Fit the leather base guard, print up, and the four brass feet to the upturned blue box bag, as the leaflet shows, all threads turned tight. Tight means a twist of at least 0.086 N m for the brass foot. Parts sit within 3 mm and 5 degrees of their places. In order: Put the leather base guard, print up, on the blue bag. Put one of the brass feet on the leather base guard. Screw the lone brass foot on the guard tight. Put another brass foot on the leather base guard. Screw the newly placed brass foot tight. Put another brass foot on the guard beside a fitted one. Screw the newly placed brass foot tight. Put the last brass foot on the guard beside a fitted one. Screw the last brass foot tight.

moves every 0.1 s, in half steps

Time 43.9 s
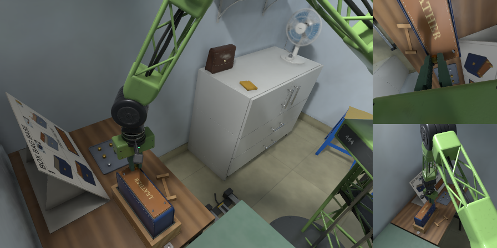C538 R475649371500600500413500451013e533486373

R500498500500578500500
R500498500500578500500
R500498500500580500500
R500498500500582500500
R500498498500580500500
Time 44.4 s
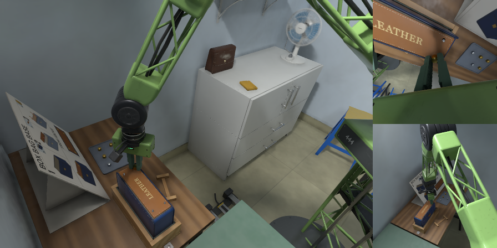C538 R475649371500600500403500526013e534486373

R500498500500580500500
R500498500500582500500
R500498500498582500500
R500498500498580500500
R500498500500580500500
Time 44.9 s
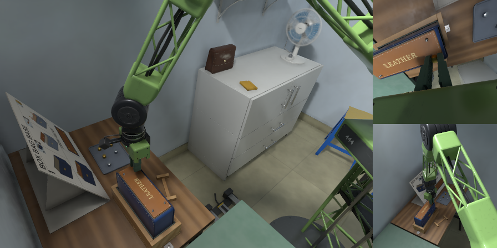C538 R475649371500600500450500587013e534486373

R500498500500574500510
R500498500500546500508
hold
R500500500500502500500
hold
R500500500
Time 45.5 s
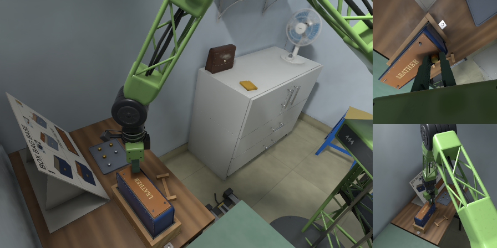C538 R475649371500600500476500597021e534486373

hold
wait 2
R500500500500466500500
R500502500500430500500
R500502500500420500500
R500500500500420500500
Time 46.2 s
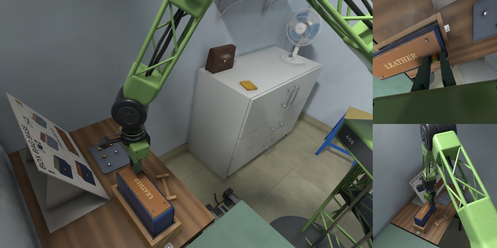C538 R475650371500600500439500579021e533486373

R500498500500420500500
R500500500500420500500
R500500500500420500500
R500500500500420500500
R500500500500420500500
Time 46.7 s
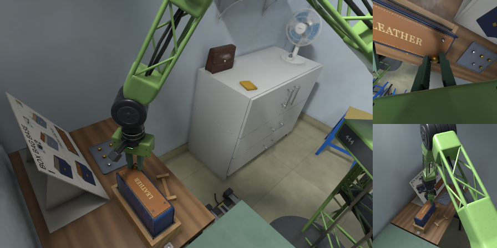C538 R475649371500600500401500514021e534486373

R500500500500420500500
R500500500500420500500
R500500500500420500500
R500500500500420500500
R500500500500420500500
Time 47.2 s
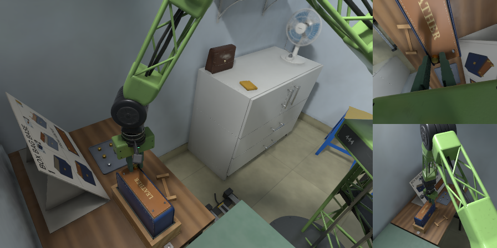C538 R475649371500600500420500440021e533486373

R500500500500420500500
R500500500500420500500
R500500500500418500500
R500500500500418500500
R500500500500420500500
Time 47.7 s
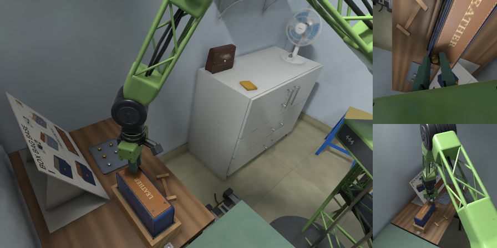C538 R475649371500600500486500401021e533486373

R500500500500420500500
R500500500500420500500
R500500500500420500500
R500500500500420500500
R500500500500420500500
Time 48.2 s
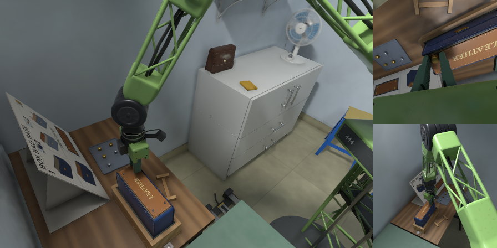C538 R475649371500600500559500419021e533486373

R500500500500420500500
R500500500500420500500
R500500500500420500500
R500500500500420500500
R500500500500420500500
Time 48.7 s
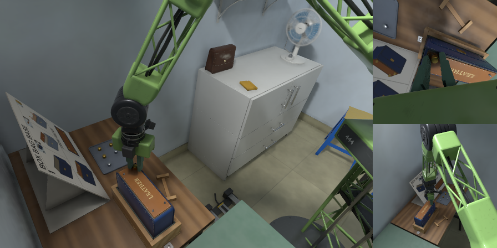C538 R475649371500600500599500484021e533486373

R500500500500420500500
R500500500500420500500
R500500500500420500500
R500500500500420500500
R500500500500420502500
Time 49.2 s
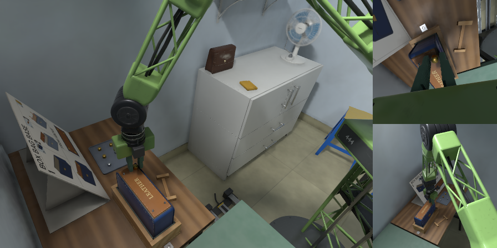C538 R475649371500600500582500557021e533486373

R500500500500420502500
R500500500500420500500
R500500500500420500500
R500500500500436500479
R500498500500468500500
